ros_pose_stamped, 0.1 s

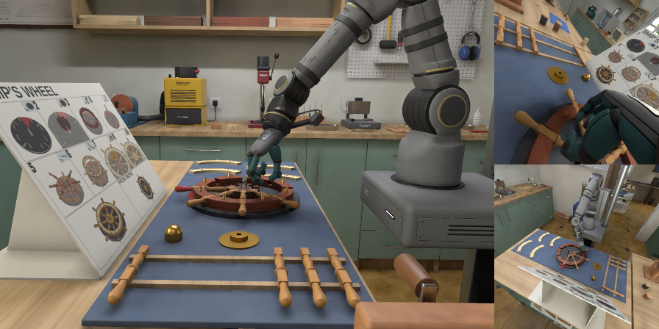R 420 66 66, -10 8 -99, 77 64 -3, 8, tips 15 24 90, 15 54 92, 5 36 62. Base. Camera 450 808 268, 1 -98 -21, -100 -2 1
pose: {position: {x: 0.4195, y: 0.0658, z: 0.0661}, orientation: {x: -0.425, y: -0.903, z: -0.015, w: 0.062}}
gripper: {position: 0.0084}
thumb: {thumb_x: 0.0147, thumb_y: 0.0244, thumb_z: 0.0904}
index: {index_x: 0.0149, index_y: 0.0543, index_z: 0.0920}
middle: {middle_x: 0.0054, middle_y: 0.0364, middle_z: 0.0621}
base: {forward: 0.0000, left: 0.0000, turn_left: 0.000}

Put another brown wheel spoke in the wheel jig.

pose: {position: {x: 0.4197, y: 0.1263, z: 0.0879}, orientation: {x: -0.484, y: -0.873, z: 0.003, w: 0.060}}
gripper: {position: 0.0085}
thumb: {thumb_x: 0.0146, thumb_y: 0.0243, thumb_z: 0.0901}
middle: {middle_x: 0.0054, middle_y: 0.0365, middle_z: 0.0623}
